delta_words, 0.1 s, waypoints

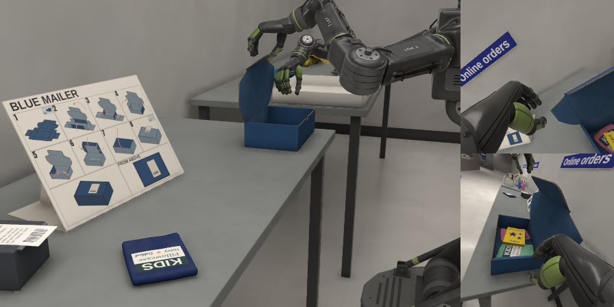R 226 332 1839, 4 92 -39, -78 -22 -59, 27, tips 15 26 124, 21 68 125, 4 68 125, -12 68 121, -28 69 110. L 91 160 1483, -36 90 23, 86 42 -29, 26, tips 15 -26 125, 21 -67 125, 4 -67 125, -12 -68 122, -28 -70 109. Base. Camera 466, 0 30 95, 100 1 0

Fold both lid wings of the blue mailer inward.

R right 3 up 2 away 6 tipnear 3 cw 2 tipright 3 open 1t500500499i500500499m500500500r500500500l500500500 L left 9 down 4 near 7 tipaway 1 cw 1 tipright 4 close 1t500500500i500500500m500500500r500500500l500500500 B500500500
